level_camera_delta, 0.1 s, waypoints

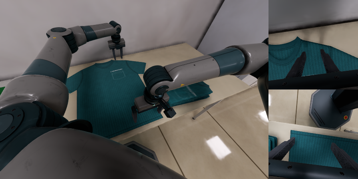R 68 462 190, 0 100 0, -93 0 -36, 126. L -148 503 763, -6 99 16, 93 0 36, 51. Base. Head 25 52. Camera 560, 0 79 61, 100 0 0

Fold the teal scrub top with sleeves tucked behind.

R501505500500500500497 L500502500500500500500 B500500499 E500500
